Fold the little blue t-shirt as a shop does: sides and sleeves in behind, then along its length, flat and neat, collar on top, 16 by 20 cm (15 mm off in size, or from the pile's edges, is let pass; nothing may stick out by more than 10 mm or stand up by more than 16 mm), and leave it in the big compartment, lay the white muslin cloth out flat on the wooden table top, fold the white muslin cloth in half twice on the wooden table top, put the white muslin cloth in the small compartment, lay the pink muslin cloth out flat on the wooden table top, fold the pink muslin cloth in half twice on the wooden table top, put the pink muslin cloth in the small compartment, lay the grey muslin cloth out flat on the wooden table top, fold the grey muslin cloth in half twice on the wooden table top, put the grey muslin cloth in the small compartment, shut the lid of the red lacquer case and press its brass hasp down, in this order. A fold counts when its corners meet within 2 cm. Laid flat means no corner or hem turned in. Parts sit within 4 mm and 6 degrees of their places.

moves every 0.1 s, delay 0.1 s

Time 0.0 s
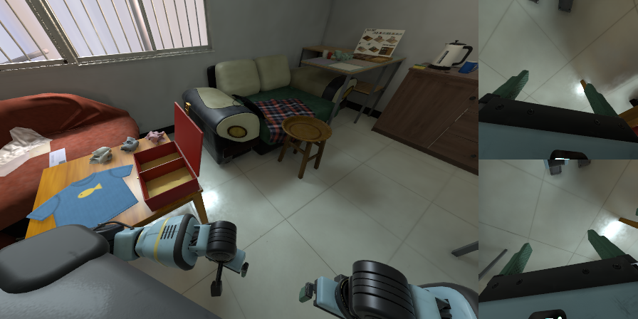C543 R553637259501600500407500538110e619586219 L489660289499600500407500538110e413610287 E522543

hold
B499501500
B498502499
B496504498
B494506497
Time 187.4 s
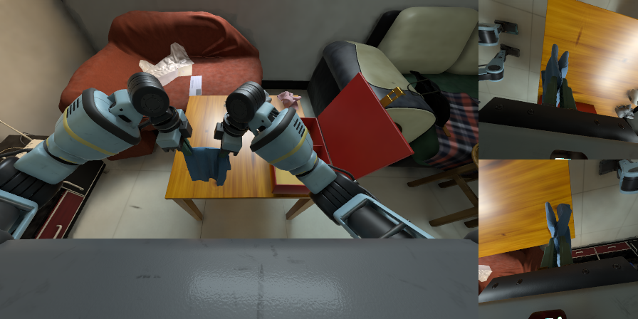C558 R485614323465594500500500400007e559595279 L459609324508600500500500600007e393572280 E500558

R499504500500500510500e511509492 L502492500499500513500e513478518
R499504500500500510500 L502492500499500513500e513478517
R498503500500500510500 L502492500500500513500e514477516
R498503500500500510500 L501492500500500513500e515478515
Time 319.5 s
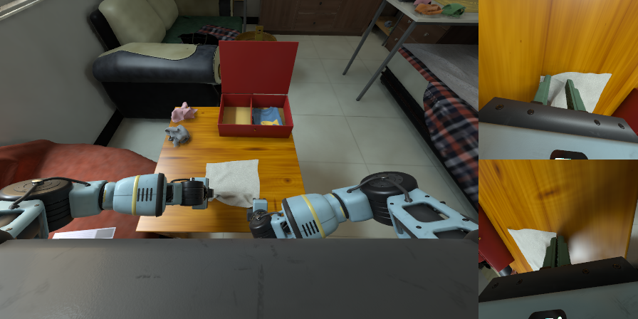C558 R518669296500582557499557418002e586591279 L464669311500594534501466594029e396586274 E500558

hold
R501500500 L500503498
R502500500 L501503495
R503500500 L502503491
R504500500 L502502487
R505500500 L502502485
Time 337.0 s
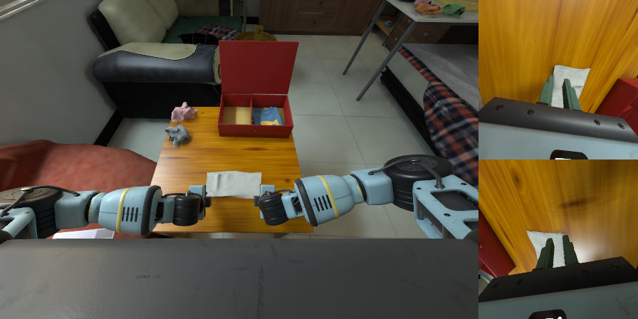C558 R524660304501591540499540409021e595576285 L464658305500592540501460592021e391583272 E500558

R504486510483500500500 L501489517483500500500
R504488512484500500503e501480508 L500490521483500500503
R505491513484500501500e498483508 L500492525484500500500
R505492513485500501500 L501495526485500500500
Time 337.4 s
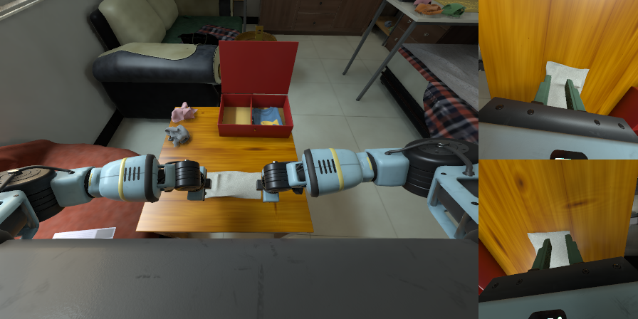C558 R527654309501599516499516401028e596567289 L464654313500599516501484599028e396577280 E500558

R504495510488500501500 L501497521489500500500
R502497507492500500500 L500498515493500500500
R501499503 L500499507496500500500
R501500501499500500503 L500500502499500500503
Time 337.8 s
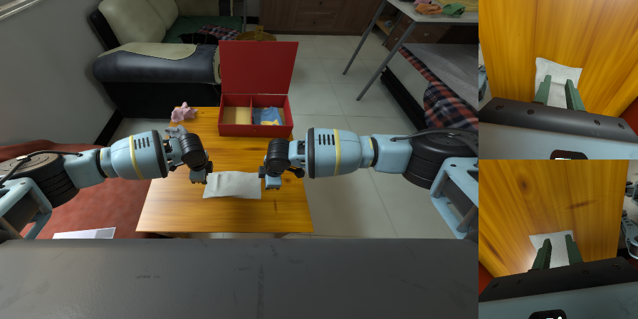C558 R528652313500600500499500400028e595565290 L464652321500600500501500600028e400576283 E500558

hold
R500500500 L500500500
hold
hold
L506504502
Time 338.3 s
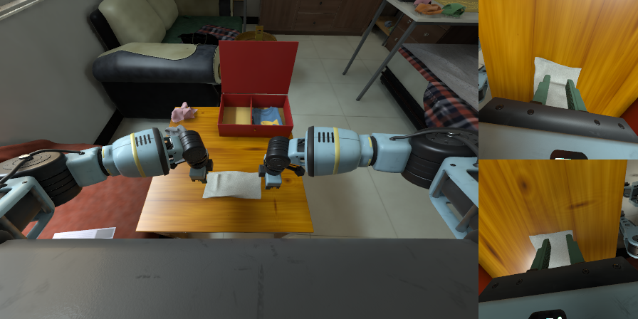C558 R528652313500600500499500400031e595565289 L464652321500600500501500600031e401576283 E500558

L512509504500500500496
L519514507
L522517509500500500497e526507508
L519518508
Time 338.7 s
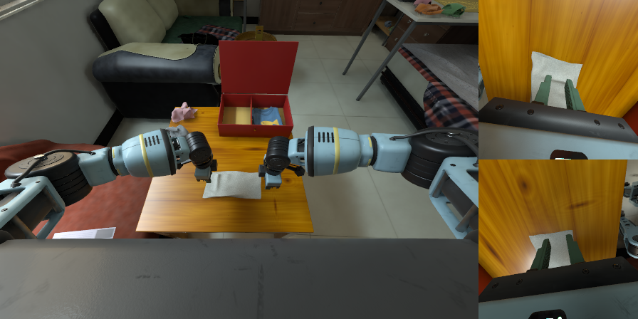C558 R528652313500600500499500400031e595566290 L471657323500600500501500600025e409579286 E500558

L514517506
L509516504
L505514503
L502512502
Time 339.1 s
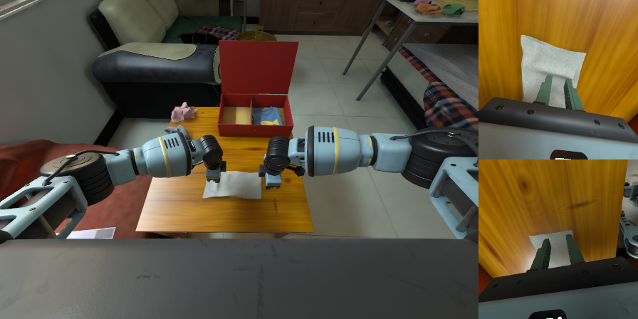C558 R528652313500600500499500400031e595565289 L476664326500600500501500600025e416582286 E500558

L500510502
L498507503
L497505503
L497504503
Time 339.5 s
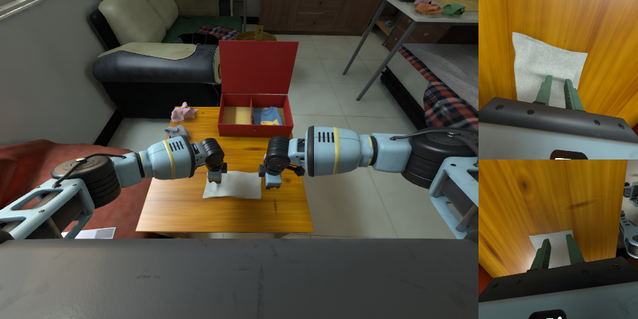C558 R528652313500600500499500400031e595565289 L476668327500600500501500600025e418583286 E500558

L496504503
L496503503
L497503503
L498502502
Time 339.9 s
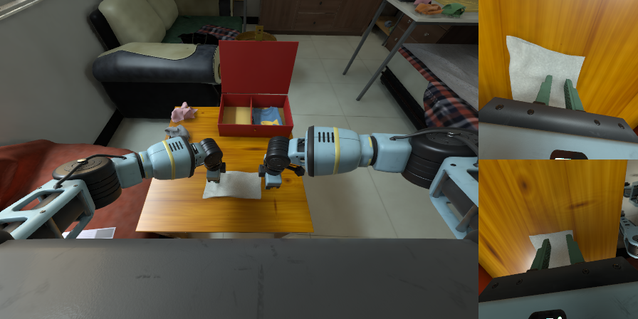C558 R528652313500600500499500400031e595565289 L474669328500600500501500600025e418584286 E500558

L499501501
hold
hold
L500498500
L500495500
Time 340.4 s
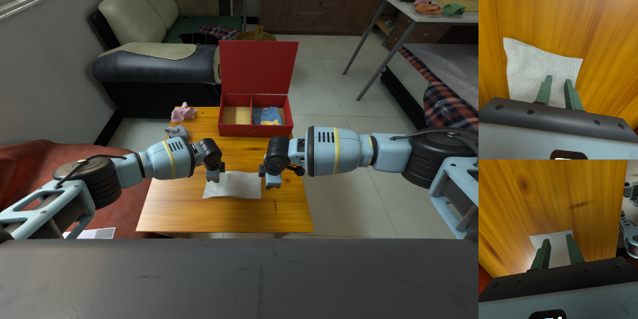C558 R528652313500600500499500400031e595565289 L474670329500600500501500600025e418584285 E500558

L499490501
L498486500
L497483499
L495481499
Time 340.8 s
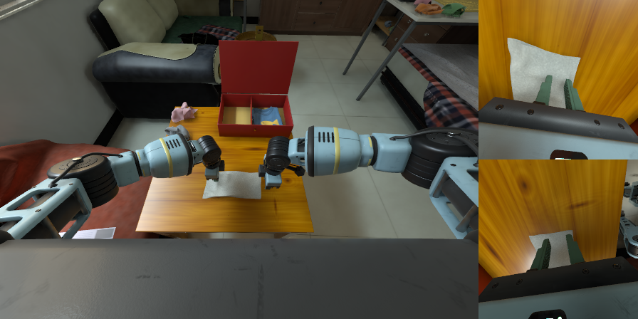C558 R528652313500600500499500400031e595565289 L473665329500600500501500600025e415581286 E500558

L492478498
L489478497e484486501
L490482497
L493488498
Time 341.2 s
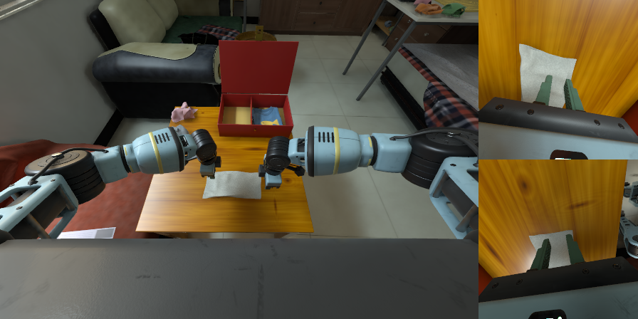C558 R528652313500600500499500400031e595566290 L470656328500600501501499600025e408577286 E500558

L496494498
hold
hold
hold
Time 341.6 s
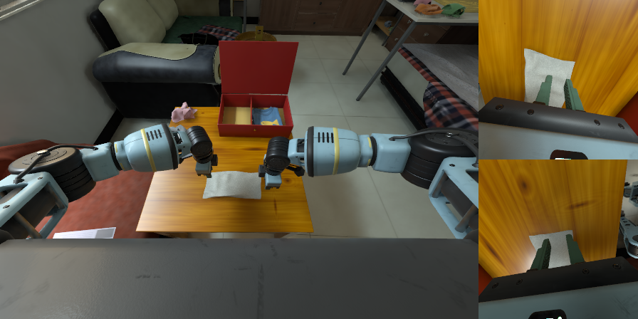C558 R528652313500600500499500400031e595566290 L468654327500600500501500600025e407576286 E500558

R498500499500503500500 L502500502500503500500
R494500498501507500500 L505500503499507500503
R490501496501510500500 L508501504499510500500
R486502496502513501500 L511501506499513500500
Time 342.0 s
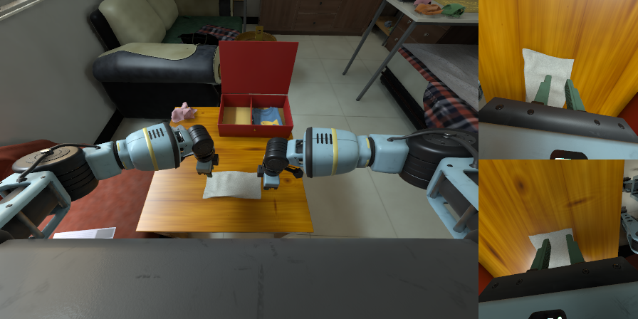C558 R526653312500600501490501401031e593567290 L470654328500600499510501599028e409576287 E500558

R485502496502515501500 L512500507498516499500
R485502495502517501503 L512500506498517499503
R485502495502517500500 L511501505498516500500
R485502495502517500500 L512501505498517500500
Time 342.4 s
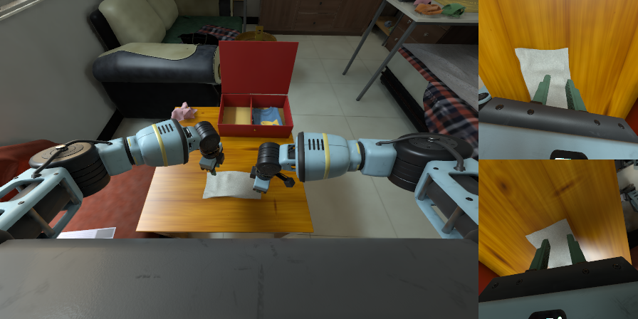C558 R519653310499600504466504406034e589570290 L475654331500600496534504594031e416576290 E500558

R485502496502517501500 L512501505498517499500
R486502497502516501500 L511501504499516499504
R486502498502516501500e488505502 L510501503499516499500
R486502498502516501503 L510501503499517499500
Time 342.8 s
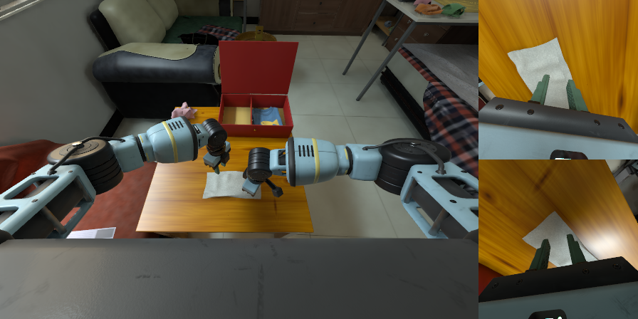C558 R513654309499600508443506418034e584574290 L480654333500600493557505582035e422575291 E500558

R487502499502517500500 L509502502498517500500
R487502499502517501500 L509502501498516499500
R487502500502516502500 L508501500499516499500e510497503
R488503500502516502500 L508501500499517498503e510497503
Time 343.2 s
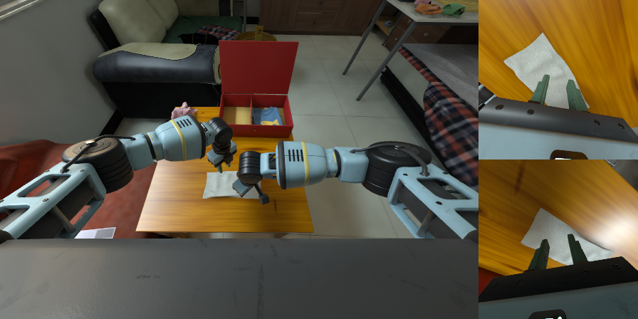C558 R507655308500599511424507435037e579577290 L484655333499600491576507565035e428575292 E500558

R488502500502517502500 L508502500499517498500
R488503500502517502500 L508503499499516498500
R489503501502516502500 L507503500498516498500
R488502500501516502500 L508502500498517498500
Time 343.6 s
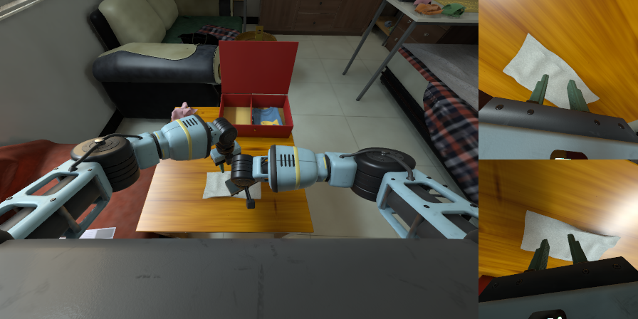C558 R502656308500599514410506457037e575581288 L488656333500599488590505543038e432575293 E500558

R489502501502516502500 L507502499499517498500
R489503501502516503500 L507503499499516498500
R489503501502517503500 L506503499499516498500
R490503501502517502500e489505498 L506503499499516498500
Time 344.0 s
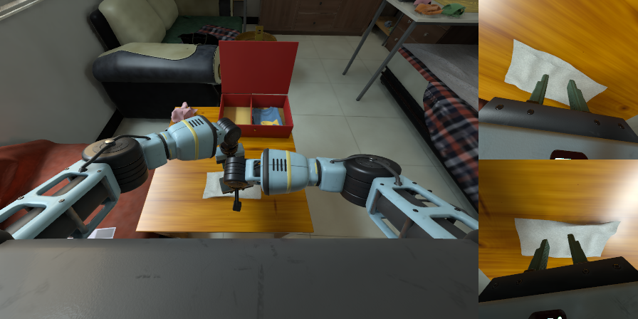C558 R497657309500599516402503482037e571585287 L491657333500599486598503519038e436576292 E500558

R490503501502515502500 L506503498499516498500
R491502502502514502500 L505503498499515499500
R493502501501511502500 L503502499499511499500
R496502501501508501500 L502501499499507499500
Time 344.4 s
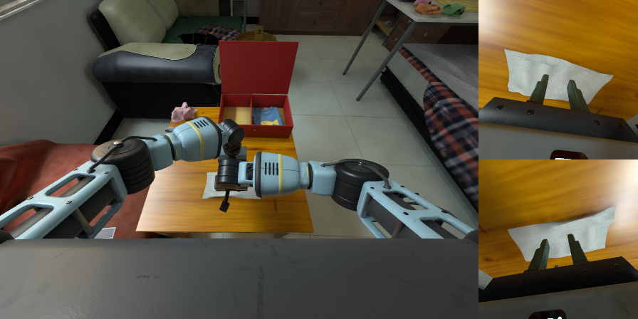C558 R493658309501598519400500503037e566587286 L493658332499599485600501497038e440576292 E500558

L501501500499504499500
hold
L500500500
hold
hold
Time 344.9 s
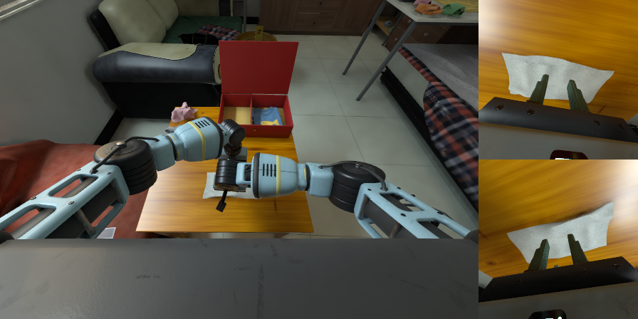C558 R492659310501598519400500506037e566588285 L493659332499599484600500494038e441577292 E500558

R500503500 L500504500
R500508500 L500508499
R500513499 L501512498
R500516500 L502514497
R500517500 L502515498
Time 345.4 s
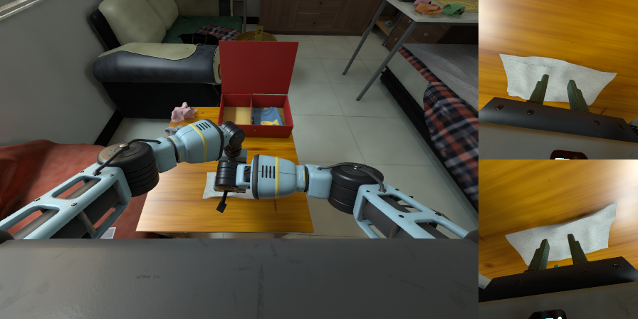C558 R492663309501598519400500506037e565590284 L493663332499599484600500494038e443579291 E500558

R500516500 L500514499
R500513500 L500512499
R501511500 L500510499
R500509500 L500508500
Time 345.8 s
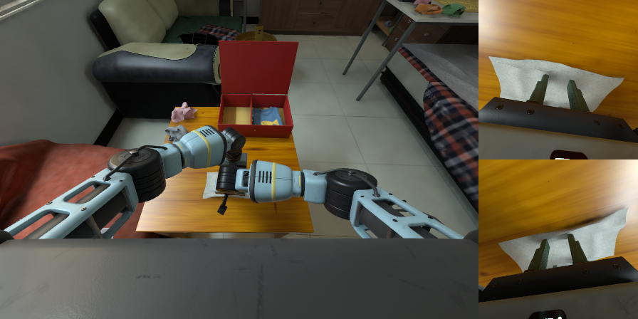C558 R492669309501598519400500506037e564592282 L494668331499599484600500494038e446582289 E500558

R500507500 L500507500
R500504500 L501504500
R500503500e499498502 L501502500
L500503500
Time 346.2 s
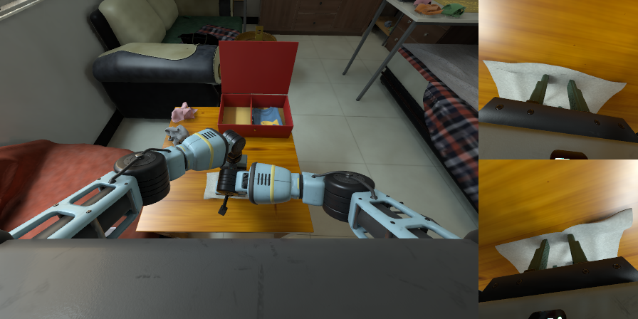C558 R492671310501598519400500506037e563593282 L494670331499599484600500494038e448582288 E500558

hold
hold
R500503500500501500492 L500503500500500500490
L500503500500500500490
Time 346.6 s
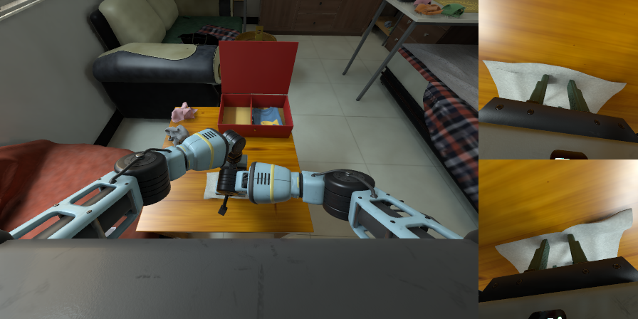C558 R492671310501598519400500506035e563592282 L494670331499599484600500494036e448582288 E500558

hold
hold
R501503500499500500492 L499503500500500500493
hold
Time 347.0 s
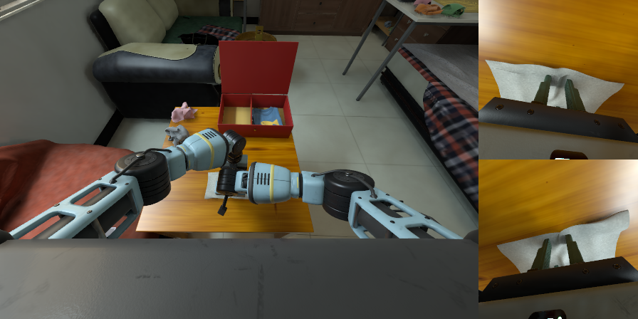C558 R492671310501598519400500506022e563592282 L494670331499599484600500494022e448582288 E500558

R501503500500500500500
hold
R501503500500500500492 L499503499500500500492
hold
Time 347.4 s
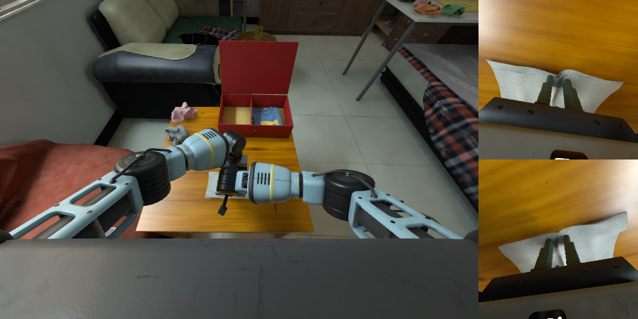C558 R492671310501598519400499506014e563592282 L494670331499599485600500494014e447582288 E500558

hold
hold
R502503500500500499494 L499503500500500500494
hold
hold
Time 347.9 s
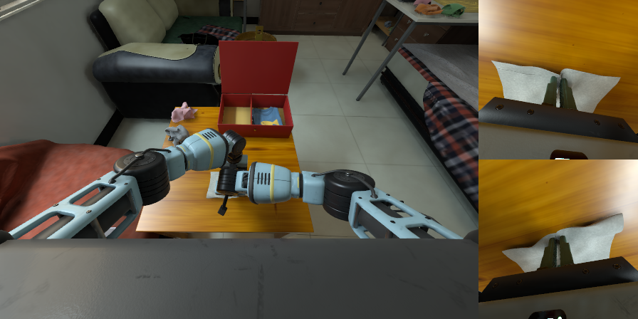C558 R492671310501598519400500506007e563592282 L494670331499599485600500493007e447582288 E500558

hold
R501503500500500500495 L499503500499500501495
hold
L499503500500500500500
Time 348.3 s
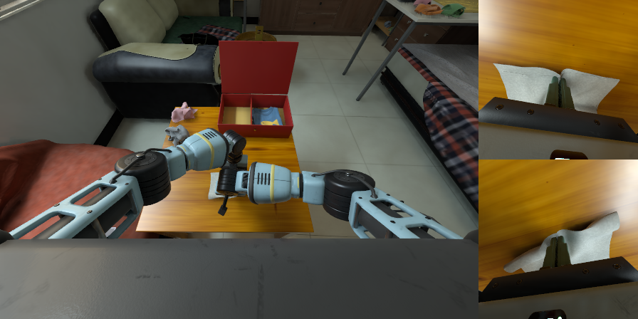C558 R492671310501598519400500506002e563592282 L494670331498599484600500493003e448582288 E500558

hold
hold
hold
R501499500 L499498500
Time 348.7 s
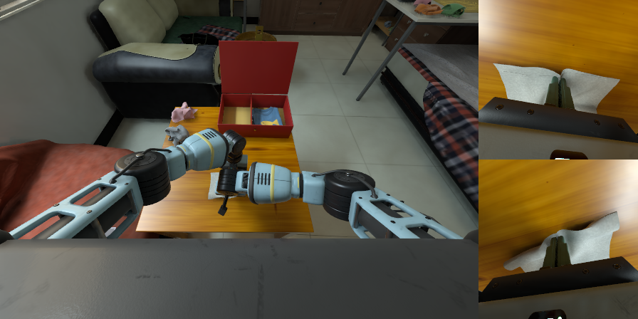C558 R492671310501598519400500506002e563592282 L494670331499599484600500493003e448582288 E500558

R501493500 L499493499e492493505
R500485500 L500484500
R500480500 L500479500
R500482500 L499482500
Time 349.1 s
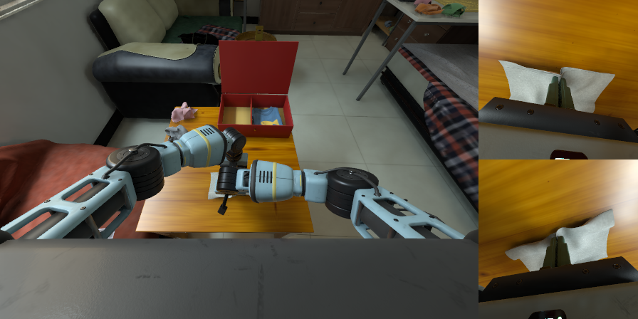C558 R492666309501598520400500506002e565591283 L494664331499599485600500493003e443579291 E500558

R500488500 L500488500
R500494500 L500494500
hold
hold
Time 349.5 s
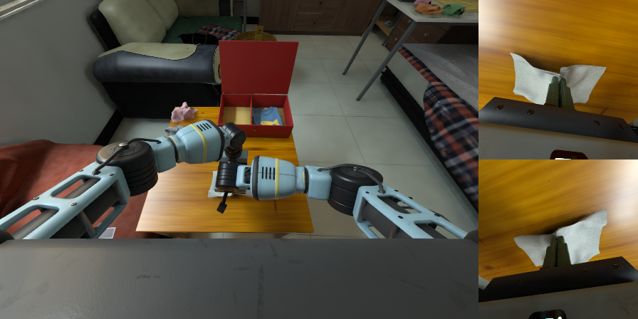C558 R492662309501598519400500506002e566589284 L493661331499599484600500493003e441577292 E500558

L500500500
R500499500 L500499500
R500495500 L500495500
R500489500 L500489500
R500482500 L500482500
R501476499e504489508 L500477501
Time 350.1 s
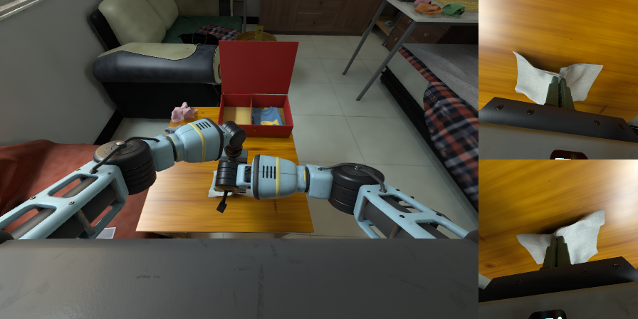C558 R492659309501598519400500506002e567588285 L494657331499599485600500493003e439575293 E500558

R502475499 L501475500
R503476500 L502476500
R503479500499499499500 L503479501500499500500
R505482500 L505482501
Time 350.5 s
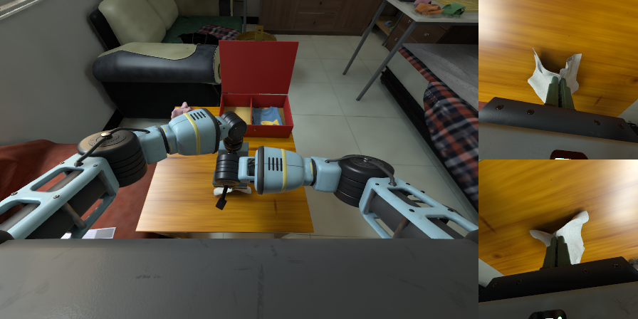C558 R493648309501598519400500506002e569583288 L494647331499599485600500494003e436570295 E500558

R510484500500498500500 L510485500500498500500
R517486499500498500500 L516486500500498500500
R522489499500498500500 L520488500500498500500e518492503
R524491500500498500500 L522490501500497500500e521492502
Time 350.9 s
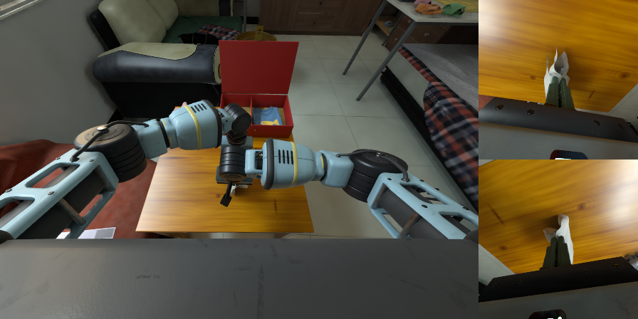C558 R499641309501598519400500504002e576580288 L500640331500599484600500496003e440567296 E500558

R520494500499498500500 L519494501
R514497500 L514497500500499500500
R507498500500499500500 L507498501
R502499500
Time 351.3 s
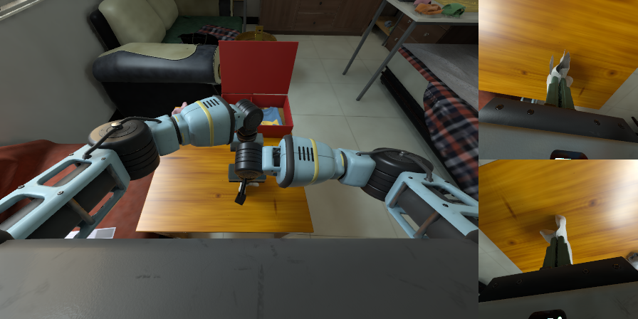C558 R507639309500598519400500501002e583579288 L507638331500599484600500499003e446566296 E500558

L500500500
hold
hold
hold
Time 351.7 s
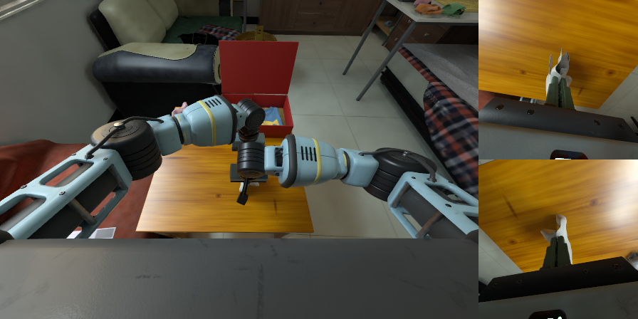C558 R507639310500598519400500501002e583579288 L507638331500599484600500499003e446566296 E500558

hold
hold
hold
hold
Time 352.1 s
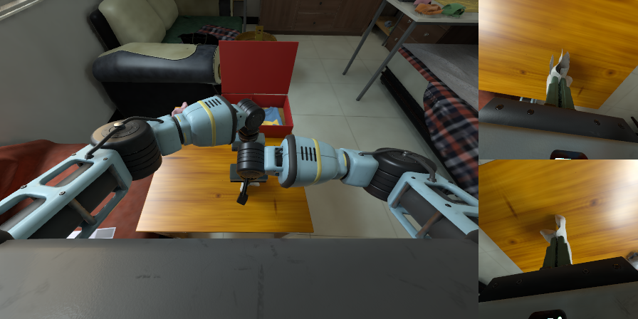C558 R507639310500598519400500501002e583579288 L507638331500599484600500499003e446566296 E500558

hold
hold
hold
hold
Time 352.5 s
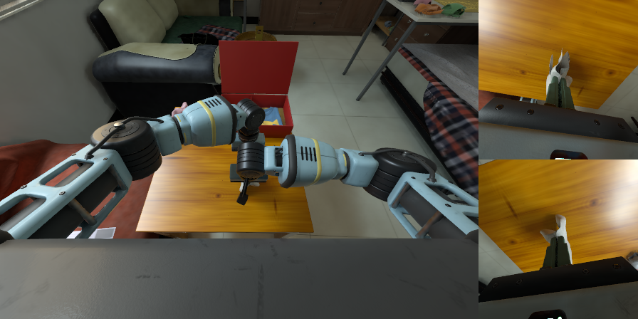C558 R507639310500598519400500501002e583579288 L507638331500599484600500499003e446566296 E500558

R497502500 L496502501
R493504500e492499503 L492504501500500499500
R487506500 L487506500500500498500
R483508500 L484508500500500497500
R482510499 L482510500500500497500
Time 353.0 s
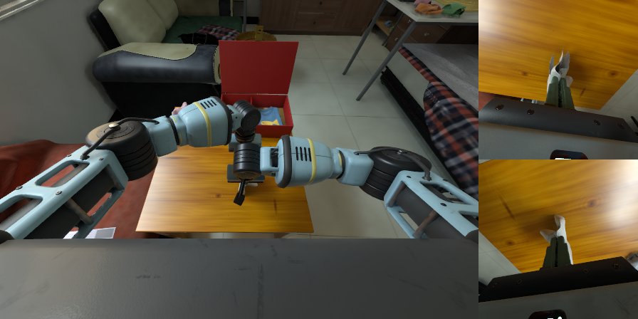C558 R503641310500598519400500501002e578580289 L503640331502599484600498499003e440568296 E500558

R481511500 L481511500500500497500
R481512500 L481512500500500497500
R482512500 L481513500500500496500
R482513500 L482513500500499496500
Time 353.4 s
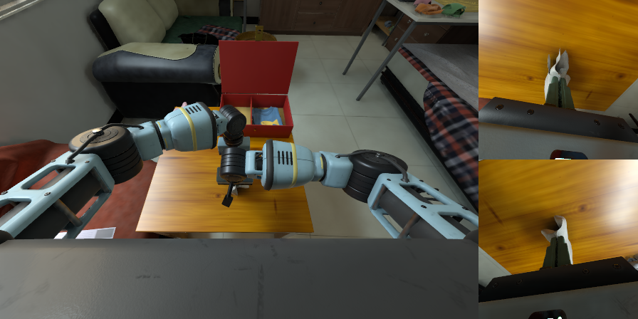C558 R495646310500598519400500501002e569583288 L495645331506599484600493499003e431571294 E500558

R482513500 L483513501500500496500
R483514500 L484514501500500496500
R483515500e481503498 L483515500500500495500e483505495
R484515500 L483515500500500495500
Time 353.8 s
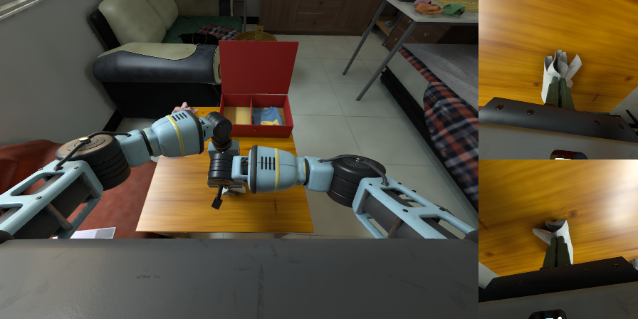C558 R487652310500598519400500501002e561585287 L487651331513598484599487499003e423574292 E500558

R484515500 L483515501500500495500
R485515500 L485516500500500495500
R484516500 L485516500500500495500
R485517500500501500500 L485517500500499495500
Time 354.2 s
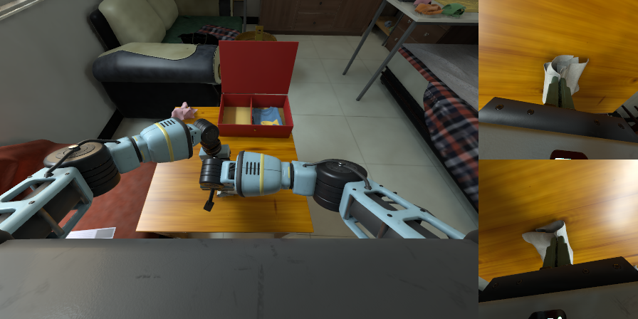C558 R480659310500598519400500500002e553588285 L480658331520597484598480499003e417578289 E500558

R485516501 L486516501500499495500
R487516500 L486516501500500495500
R488515500 L488515500500500495500
R490512500 L491512500500500496500
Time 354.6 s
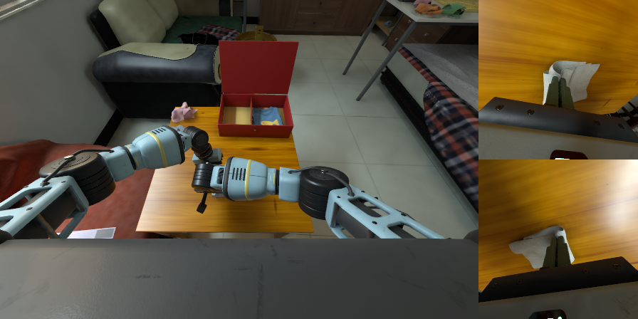C558 R474666310501598519400500501002e544590281 L473665332527595484596472499003e414583285 E500558

R493508500 L494508500
L497504500501500499500
R499501500
hold
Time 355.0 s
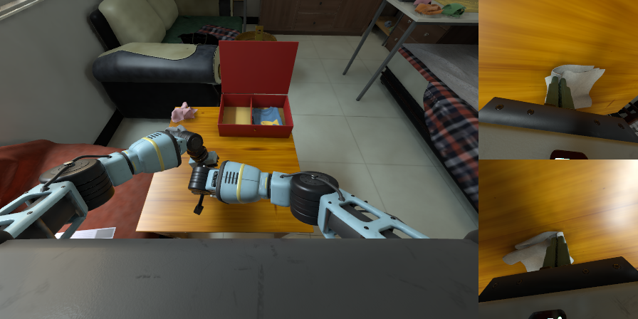C558 R471669310500598519400500501002e542591280 L471668332530594485595469499003e413584284 E500558

hold
R503497500 L503497500499500502500
R507492500500500498500 L507492500499500504500
R511486500500500497500 L511486501500500507500
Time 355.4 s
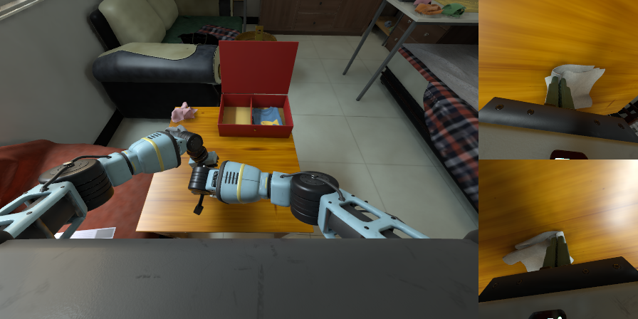C558 R472668310501598519400500501002e543590281 L472667332529594484596471499003e414583285 E500558

R514482500500500496500e512491510 L514482501500500510500
R516480500499500496500e512489511 L516479501499501511500
R516479500499499496500 L516478501499500511500
R516478501500498497500 L515478502499498509500
